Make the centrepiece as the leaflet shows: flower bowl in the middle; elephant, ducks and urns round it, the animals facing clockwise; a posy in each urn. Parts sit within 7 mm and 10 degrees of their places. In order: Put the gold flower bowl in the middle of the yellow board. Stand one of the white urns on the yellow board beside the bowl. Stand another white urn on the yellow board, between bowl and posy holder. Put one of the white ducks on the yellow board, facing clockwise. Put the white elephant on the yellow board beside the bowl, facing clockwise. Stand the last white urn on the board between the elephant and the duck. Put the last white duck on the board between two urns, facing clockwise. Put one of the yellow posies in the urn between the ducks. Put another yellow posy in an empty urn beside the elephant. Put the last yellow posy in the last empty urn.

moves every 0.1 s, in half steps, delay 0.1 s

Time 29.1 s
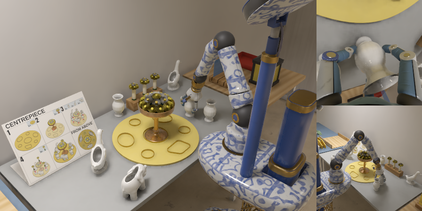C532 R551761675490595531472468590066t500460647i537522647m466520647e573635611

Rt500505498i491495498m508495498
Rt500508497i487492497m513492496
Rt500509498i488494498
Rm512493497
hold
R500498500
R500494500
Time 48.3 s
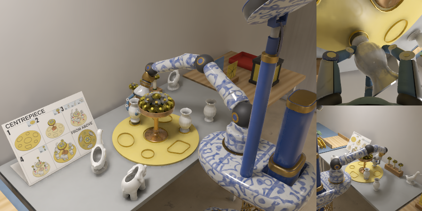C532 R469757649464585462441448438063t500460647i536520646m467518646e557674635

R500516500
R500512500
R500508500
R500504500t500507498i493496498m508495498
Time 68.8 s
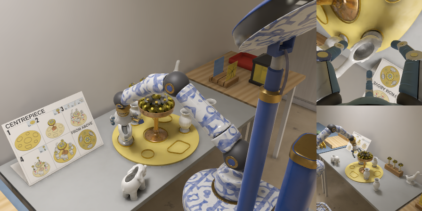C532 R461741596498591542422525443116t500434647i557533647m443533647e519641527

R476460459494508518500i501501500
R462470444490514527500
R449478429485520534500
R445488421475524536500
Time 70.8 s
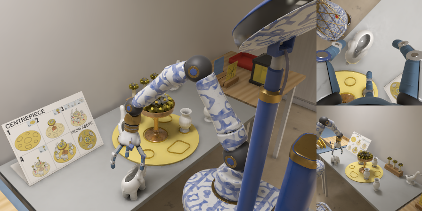C532 R472739524490597477410501543119t500432647i559534647m441534647e534623517

R506516495500502497500
R503508500
hold
R500500500
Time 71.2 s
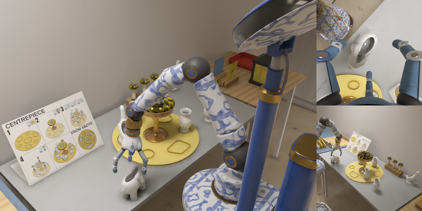C532 R473742523492597477411503545119t500432647i559534647m441534647e533624517

hold
hold
R500508500
R502518501
R503534500
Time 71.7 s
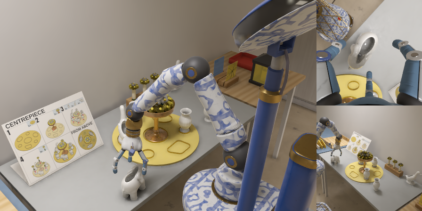C532 R473744523492597477411503545119t500432647i559534647m441534647e532625518

R503546500500502500500t500504500i497498500m501499500
R501554496t500506500i496497500m503498500
R498554493i496497500
R497550490i496498500m503498500
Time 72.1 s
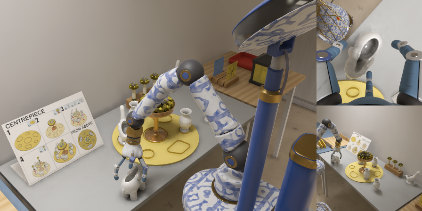C532 R473755522492597476411504545112t500437647i555532646m443533647e527630522

R497542490m503498500
R498532493t500501500m503498500
R499522494t500502501i494496501m505497501
R500514497t500499500i499499500m501499500
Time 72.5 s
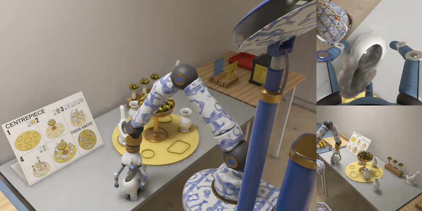C532 R473762520492597477411503545106t500439647i552530647m447531647e523635523

R500508497t500503500i495497500m505497500
Rt500510500i487493500m513493500
Rt500501500i499500500m501500500
Rt500499500i499500500m500500499
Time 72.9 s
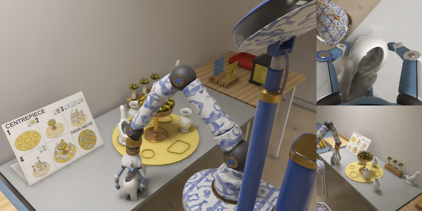C532 R472763520492597477411503545089t500445647i543525647m455526647e522635524

Rt500500499i498499499m501499499
Rt500504500i496498500
R500500500t500505500i496497500m504498500
Rt500505500i496497500m505497500
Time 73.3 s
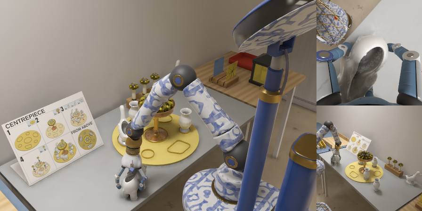C532 R472763520492597477411503545088t500446647i543525647m456526646e522635524

Rt500504500i500499500
Rt500504500m504497500
Rt500499500i501500500m504497500
Rt500504500i493496500m505497500
Rt500512498i483490497m514492497
Rt500521497i475486494m523487494
Rt500521496i475485493m524486493
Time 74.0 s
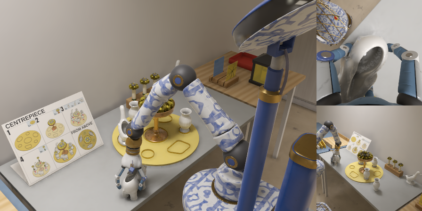C532 R472764520492597477411503545079t500450646i540524646m461523646e522635524

Rt500520497
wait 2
R500494500
R500488500
R500478500
R502470501
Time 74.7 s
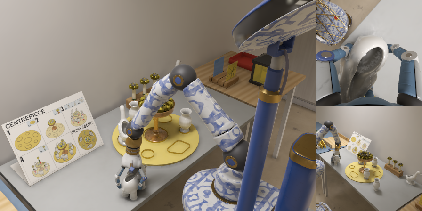C532 R472762520492597477411503545079t500450646i540524646m461523646e523634523

R502462501
R503462500i477484494m522485494
R500470500
R500480500
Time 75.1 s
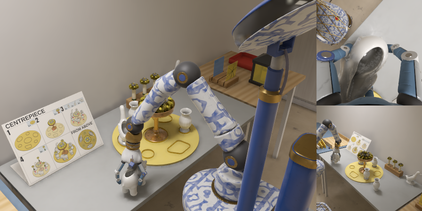C532 R473755520491597477411503545079t500450646i540524646m461523646e527630521

R500488500
hold
hold
Ri478483494
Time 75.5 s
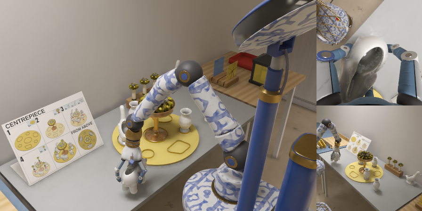C532 R472753520491597477411503545079t500450646i540524646m461523646e527629520

R500496500
R503488502501504498500
R506478505501510498500
R516468512500518500500
R529460522500528500500
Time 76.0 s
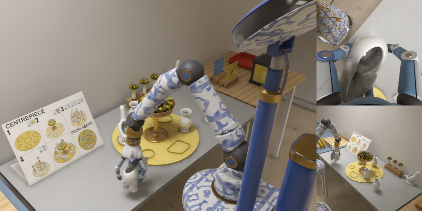C532 R474750521490597477415503552079t500449646i540523646m461523646e530626519

R542458531500538500500
R548462536501546498500
R549468537500550497500
R546474535498552499500
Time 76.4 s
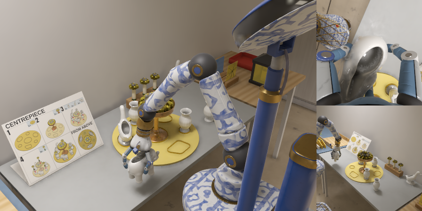C532 R483742528483597482436503577079t500449646i540523646m461523646e540619515

R545478534498552499500
R543482533500550497500
R542484531501550498500
R540486530500550500500
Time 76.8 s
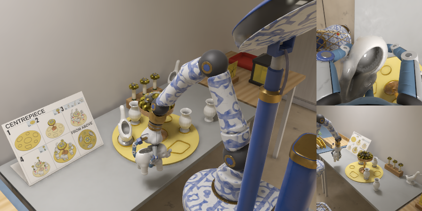C532 R492738536478597489470504595079t500449646i540523646m461523646e548615510

R538488529500550500500
R537490531500550497500i478483494m521485494
R536494529500550497500
R536496529498550499500
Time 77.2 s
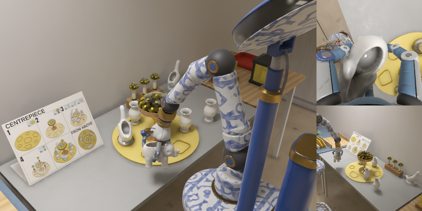C532 R500737542476597498508504600079t500449646i540523646m461522646e552612507

R536496529500550500500
R534498531501550498500
R532502531500550497500
R529502532498550499500
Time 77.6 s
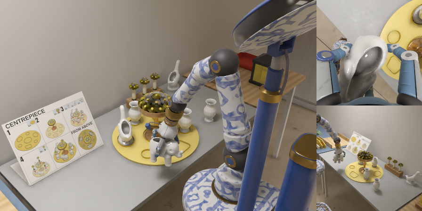C532 R507737549477597507544504590079t500449646i540523646m461522646e553612505

R530504533500552500500
R530506533501552498500
R526506535501550498500
R525506536500550500500i479482494m521484494
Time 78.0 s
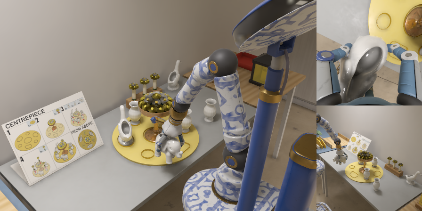C532 R514738557482597516575503566079t500449646i540523646m461522646e551612505

R525506536498550499500
R525506536498550499500
R524506538500550500500
R524506541500552500500
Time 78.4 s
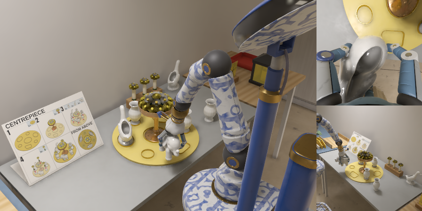C532 R519740565489597521594504534079t500449647i541522646m462522646e546614506

R525506544500552500500
R525506544500550500500
R526508545500550500500
R525510546500550500500
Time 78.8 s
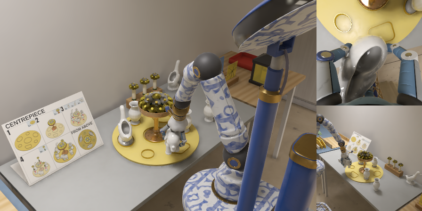C532 R526742576499597524600504491079t500449647i541522646m462522646e538618509

R526510552500550500500
R527514553500550500500
R531520556500548500500m519484494
R529524554500544500500
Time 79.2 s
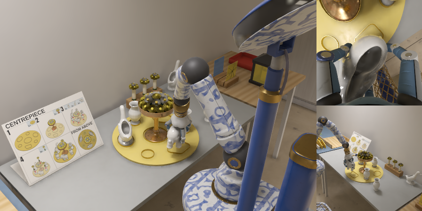C532 R531745586507597523591503459079t500448647i541522646m462522646e529625515

R521524541500534500500
R512522527500520500500
R508518513500512500500
R504514505500508500500
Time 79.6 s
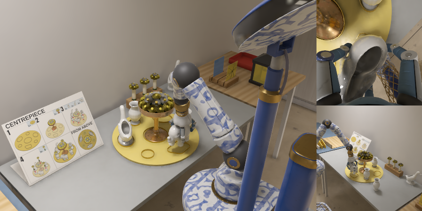C532 R535751593511597521582503443079t500448647i541522646m461521646e524632522

hold
R500498500502500501500
hold
hold
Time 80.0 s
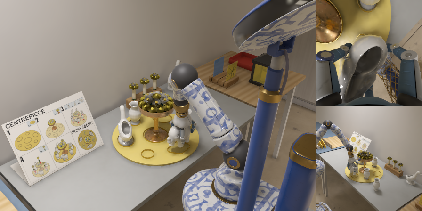C532 R535752593512597521581503442079t500448647i541522646m461521646e523633522

R498498499
R498498499499500502500
hold
hold
R501504498502502501500
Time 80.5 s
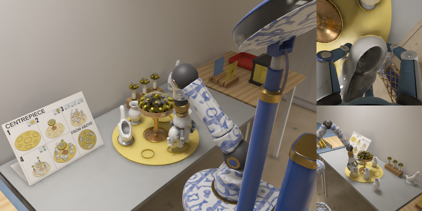C532 R535752593511597521581503442079t500448647i541522646m461521646e524633522

R502510497502504501500
R501518496500506503500
R500522497500506503500
R500522497
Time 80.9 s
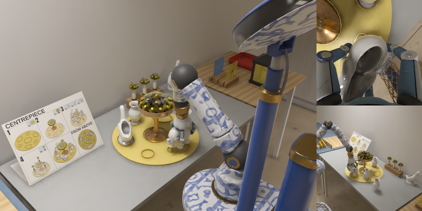C532 R535755593511597521579504439079t500448647i541522646m461521646e523635524

R500520497
R500514500
R500510500m518484494
R500506500
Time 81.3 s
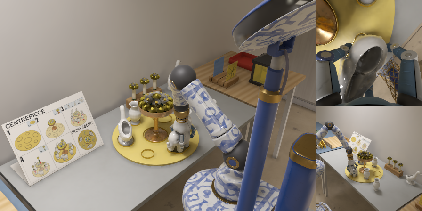C532 R535759593511597522579505438079t500448647i541522646m461521646e522637526

R500504500t500516498i484487496m514488496
Rt500506500i495496500m505496500
Rt500501500i501501500m500501500
Rt500499500i502501500m500502500
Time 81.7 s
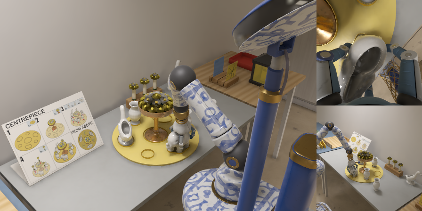C532 R535760592511597522579505439080t500446647i540522646m460520647e522637526

R503502500i502501500m499502500
Rt500499500i503501500m498502500
Rt500496500i506504500m494504500
Rt500489500i511507500m488508500
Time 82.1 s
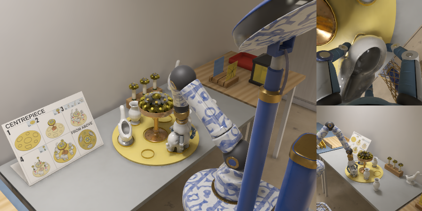C532 R535760592511597521579505438085t500445646i543523646m459523647e523637527

Rt500485500i514509500m484510500
Rt500489500i512508500m486508500
Rt500496500m492505500
Rt500501500
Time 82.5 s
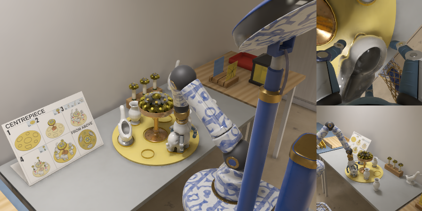C532 R535760592511597521579505438118t500430647i557532647m443532647e523637527

hold
hold
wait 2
R498490499
R496476495
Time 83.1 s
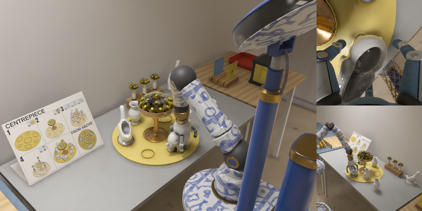C532 R535760592511597521579505439119t500432647i559534647m442534647e523637526

R496458489
R495446486
R495434486
R494426485t500504500i497499500m502499500
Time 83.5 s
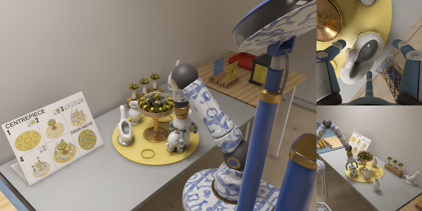C532 R534749590511597522579505438119t500432647i559534647m442534647e524630518

R497428488500496497500t500507500i495498500m503498500
R503434492500490497500t500506500i495497500m503498500
R514448498500484497500t500503500i496497500m504498500
R528462503499480494500i497498500m504498500
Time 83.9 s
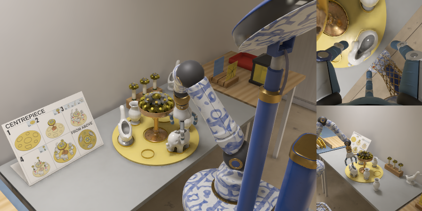C532 R535735588510597523583504444109t500438647i554531646m445532647e529623510

R549474512500472493500
R564484518500462490500m500501500
R575492524501452488500t500504500i492495500m507496500
R577500528500448487500t500501500i499500500m501499500
